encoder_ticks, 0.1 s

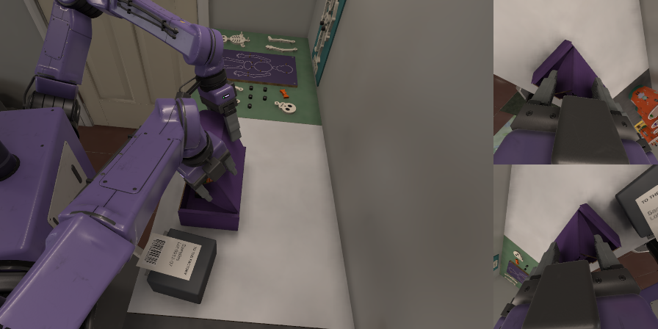R joints 151 26 62 113 -34 -78 152, 444 -17 162, 33 8 -94, -80 -51 -33, 69. L joints 157 35 43 107 -21 -73 88, 494 139 162, 22 -26 -94, 34 -88 32, 69. Torso joints 555. Base. Camera 380 -375 669, 21 60 -77, 97 -24 8
3767,2349,2750,3330,1662,1161,3783,69,3834,2451,2539,3269,1808,1221,3045,69,555,0,0,2048

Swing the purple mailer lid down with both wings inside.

3773,2343,2747,3372,1643,1194,3808,68,3852,2476,2519,3329,1777,1254,3053,66,555,0,0,2048
